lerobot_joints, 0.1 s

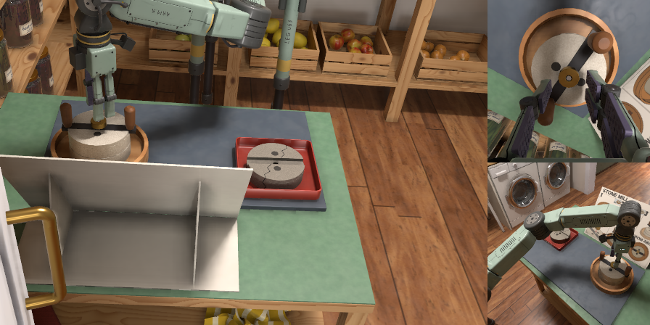R joints -14 106 76 68 80 107 167, 781 -224 157, 1 -1 -100, 71 71 0, 46. Torso joints 520. Camera 1773 158 886, -77 -5 -64, -14 99 10
{"j1.pos": -13.8, "j2.pos": 105.8, "j3.pos": 76.2, "j4.pos": 68.3, "j5.pos": 80.2, "j6.pos": 107.3, "j7.pos": 167.0, "grip.pos": 38, "t1.pos": 520.0}

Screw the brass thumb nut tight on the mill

{"j1.pos": -16.4, "j2.pos": 106.9, "j3.pos": 74.2, "j4.pos": 71.9, "j5.pos": 80.3, "j6.pos": 104.8, "j7.pos": 161.1, "grip.pos": 38, "t1.pos": 519.9}
